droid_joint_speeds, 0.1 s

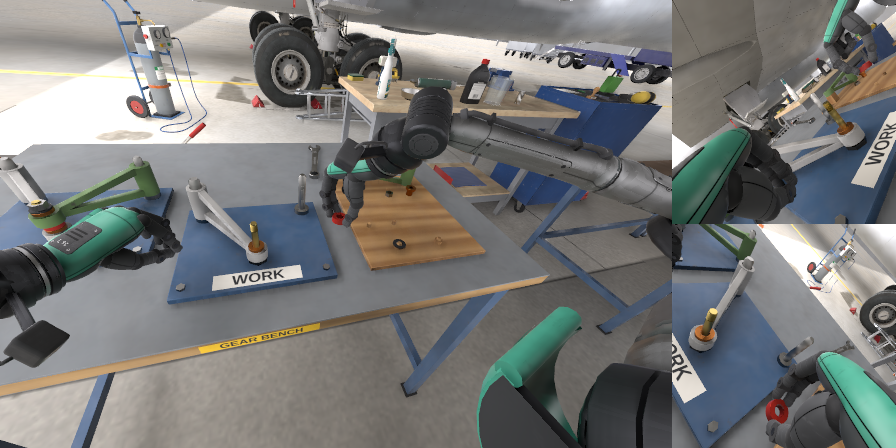R joints 141 85 -118 132 76 -67 41, 465 -265 91, 0 0 -100, 99 16 0, 21, tips 15 27 125, 24 63 126, 6 63 126, -10 42 58, -22 41 53. L joints -66 125 63 119 -12 -10 102, 532 10 55, 36 -47 -80, -48 65 -59, 0, tips 15 -41 123, 21 -51 125, 4 -50 125, -12 -51 122, -27 -53 110. Torso joints 179. Base. Head -31 30. Camera 169 -47 372, 62 -45 -64, -51 -86 11

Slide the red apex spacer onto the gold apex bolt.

[0.10, -0.82, -0.02, -0.24, 0.32, 0.24, 0.10, 0.93, 0.000, 0.000, 0.000, 0.000, 0.000, 0.000, 0.000, 0.000, 0.000, 0.000, 0.000, 0.000, 0.000, 0.000, 0.000, 0.00, 0.00, 0.00, 0.00, 0.00, 0.00, 0.00, 1.00, 0.000, 0.000, 0.000, 0.000, 0.000, 0.000, 0.000, 0.000, 0.000, 0.000, 0.000, 0.000, 0.000, 0.000, 0.000, 0.001, 0.000, 0.000, 0.00, 0.00, 0.00]
